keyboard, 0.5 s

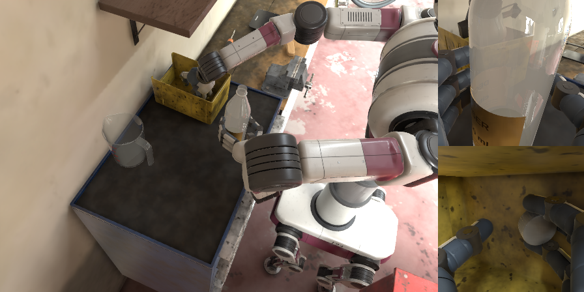R -47 908 862, -28 86 43, 83 45 -34, 57, tips 0 -27 144, 23 20 145, 0 47 146, -23 20 145. L 97 828 645, -30 0 95, 95 0 30, 67, tips 0 43 145, 23 -41 146, 0 -42 147, -23 -43 147. Camera 957, 4 83 56, 100 -5 0

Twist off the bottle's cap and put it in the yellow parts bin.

R> x2 index 0 -2 2 middle 0 -6 1 ring 0 -2 1 L> a21 r26 i3 l8 x15
